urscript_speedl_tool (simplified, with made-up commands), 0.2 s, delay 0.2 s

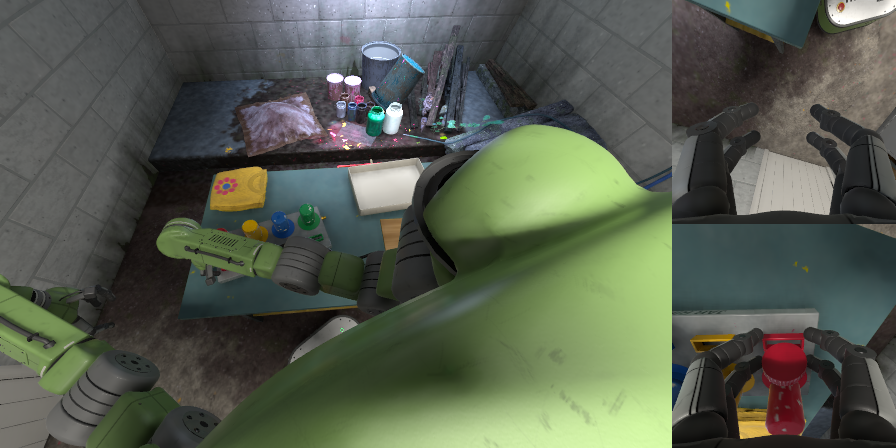R -367 723 250, -3 100 8, -94 0 -34, 44, tips 19 -30 147, 18 30 146, -18 32 147, -18 -32 147. L -626 643 84, 1 100 2, 39 1 -92, 57, tips 19 36 147, 18 -37 147, -18 -37 147, -18 36 147. Base. Head -37 60. Camera 801, 0 87 49, 100 0 0

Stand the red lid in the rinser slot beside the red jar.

right: speedl(in_tool([-0.001, -0.002, 0.015, 0.01, -0.18, 0.00]), a=5)
right: rq_move(166)
right: set_thumb([0.000, 0.000, 0.000])
right: set_index([0.000, 0.000, 0.000])
right: set_middle([0.000, 0.000, -0.005])
right: set_ring([0.000, 0.005, -0.005])
left: speedl(in_tool([0.000, 0.000, 0.000, 0.00, 0.00, 0.00]), a=5)
left: rq_move(140)
left: set_thumb([0.000, 0.000, 0.000])
left: set_index([0.000, 0.000, 0.000])
left: set_middle([0.000, 0.000, 0.000])
left: set_ring([0.000, 0.000, 0.000])
set_base([0.000, 0.000, 0.00])
set_head([0.00, 0.00])
